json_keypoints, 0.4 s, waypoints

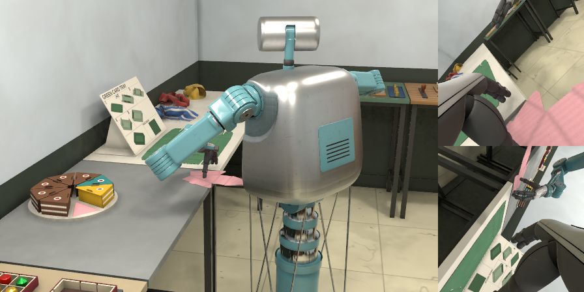R 486 -290 912, 92 19 -34, -21 98 0, 96, tips 15 -12 123, 21 106 124, 4 106 125. L 406 81 820, 7 -12 -99, -51 85 -14, 96, tips 12 13 122, 21 -106 124, 5 -107 126. Base. Camera -1181 1403 1598, 72 -62 -31, -65 -76 0
{"right": {"points": [375.4, -312.8, 953.3, 497.6, -346.4, 912.0, 473.8, -232.8, 912.4], "thumb": [15.1, -11.8, 123.1], "index": [21.5, 105.6, 124.2], "middle": [3.9, 106.4, 125.5]}, "left": {"points": [397.4, 95.2, 939.0, 376.0, 130.3, 812.2, 435.3, 31.9, 828.0], "thumb": [12.4, 12.6, 122.2], "index": [21.3, -106.1, 124.0], "middle": [4.6, -106.5, 125.8]}, "base": [0.0, 0.0, 0.000]}

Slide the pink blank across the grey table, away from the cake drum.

{"right": {"points": [375.7, -313.8, 953.4, 498.2, -346.3, 912.0, 473.4, -233.0, 912.3], "thumb": [15.2, -11.7, 123.2], "index": [21.4, 105.1, 124.8], "middle": [3.9, 106.6, 125.4]}, "left": {"points": [379.9, 85.9, 935.9, 358.2, 120.2, 808.9, 417.3, 21.7, 825.3], "thumb": [17.4, 10.6, 123.2], "index": [21.6, -106.3, 124.1], "middle": [3.9, -106.6, 124.7]}, "base": [-0.1, -0.1, 0.000]}
